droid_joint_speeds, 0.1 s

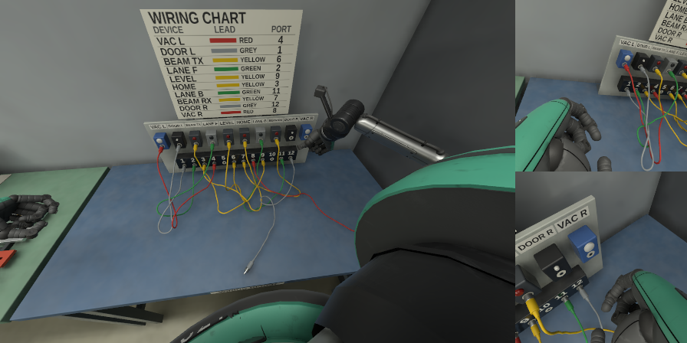R joints -23 67 23 122 50 -75 114, 437 -411 213, 44 44 -78, 24 -90 -37, 12, tips 17 28 106, 17 66 108, 6 44 74, -10 40 66, -22 39 60. L joints 28 67 -29 87 121 -59 -3, 481 289 224, -22 -73 -65, -97 24 5, 11, tips 18 -28 106, 17 -65 108, 6 -43 74, -10 -40 66, -21 -39 60. Torso joints 386. Base. Head -28 45. Camera 79 -38 596, 61 -33 -72, -47 -88 1

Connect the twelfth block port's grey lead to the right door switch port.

[-0.52, -0.56, 0.39, 0.42, 0.00, 0.45, -1.08, 0.88, 0.000, 0.000, 0.000, 0.000, 0.000, 0.000, 0.000, 0.000, 0.000, 0.000, 0.000, 0.000, 0.000, 0.000, 0.000, -0.01, 0.01, 0.00, 0.00, 0.01, 0.00, 0.00, 0.88, 0.000, 0.000, 0.000, 0.000, 0.000, 0.000, 0.000, 0.000, 0.000, 0.000, 0.000, 0.000, 0.000, 0.000, 0.000, 0.000, 0.000, 0.000, 0.00, 0.00, 0.00]
